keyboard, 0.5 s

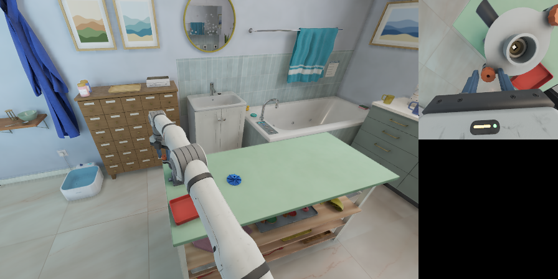R -237 601 739, 0 100 -1, 93 0 -37, 42. Camera 1598, 0 55 83, 100 0 0

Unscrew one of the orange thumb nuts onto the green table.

> s1 e60 l1
